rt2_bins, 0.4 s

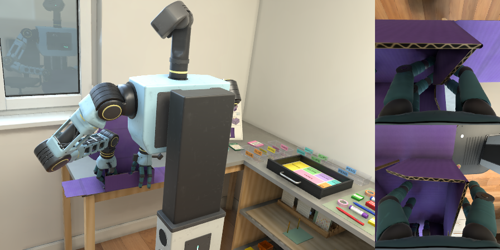R 337 -10 805, 2 14 -99, -100 6 -1, 104, tips 19 -55 131, 19 66 131, -19 55 132, -19 -54 131. L 401 133 800, 21 -1 -98, 7 100 0, 0, tips 18 4 129, 19 -10 129, -19 -7 129, -19 8 129. Base. Camera -884 557 1542, 79 -52 -32, -52 -85 9

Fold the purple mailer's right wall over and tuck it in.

0 125 107 180 140 125 102 56 128 138 119 128 128 128 128 117 120 128 138 120 128 129 127 127 124 130 255 128 124 126 128 128 128 128 128 128 128 128 128 128 128 128
